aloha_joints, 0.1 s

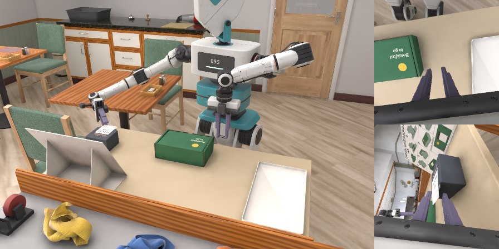R joints 20 58 -16 44 142 -87 -17, 490 -451 78, 52 83 -21, -11 -18 -98, 30. L joints 124 40 -125 114 -70 71 75, 412 184 162, 0 0 -100, -22 98 0, 26. Torso joints 338. Base. Camera 1542 728 845, -75 -48 -45, -54 84 -1
[2.171, 0.699, -2.174, 1.983, -1.217, 1.236, 1.305, 0.21, 0.343, 1.004, -0.276, 0.765, 2.479, -1.515, -0.292, 0.24, 0.338, 0.000, 0.000, 0.000]

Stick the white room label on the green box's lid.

[2.171, 0.699, -2.174, 1.983, -1.217, 1.236, 1.305, 0.21, 0.336, 1.003, -0.273, 0.783, 2.479, -1.501, -0.286, 0.00, 0.338, 0.000, 0.000, 0.000]
